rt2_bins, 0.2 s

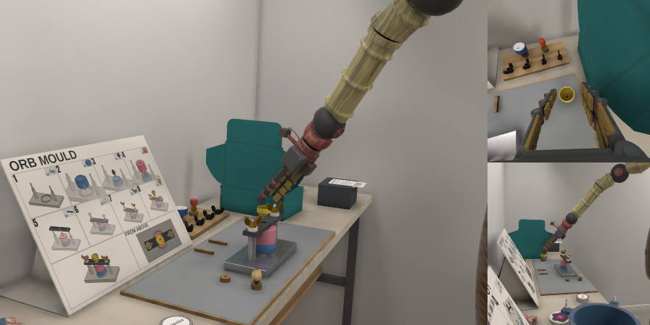R 854 -24 916, 59 18 -79, 30 -95 1, 54. Camera -197 811 1259, 80 -57 -19, -57 -82 4

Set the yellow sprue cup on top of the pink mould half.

0 128 128 127 128 128 128 151
